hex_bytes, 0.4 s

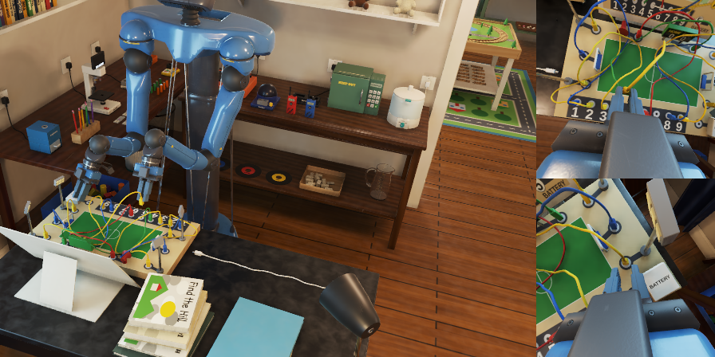R -646 1218 1642, -33 85 -42, -78 0 62, 22. L -375 1137 1551, -15 85 -51, -96 0 28, 12. Base. Camera 1306, 4 55 84, 100 -8 0

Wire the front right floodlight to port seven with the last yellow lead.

78E89151887680F746A0A591B997B6800800800FED800800800
